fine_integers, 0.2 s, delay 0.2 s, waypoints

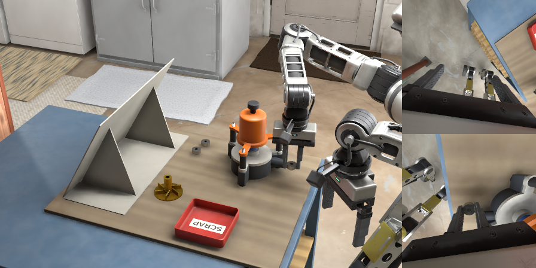R 336 -197 81, 0 0 -100, 88 -48 0, 25. L 434 213 233, 0 0 -100, 0 -100 0, 110. Base. Camera 949 947 963, -25 -81 -52, -95 30 -1
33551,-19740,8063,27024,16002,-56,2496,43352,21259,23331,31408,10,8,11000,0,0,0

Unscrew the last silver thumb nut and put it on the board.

32527,-19918,3157,28015,14202,-57,0,43304,21346,23337,31412,13,10,11000,45,1,-6
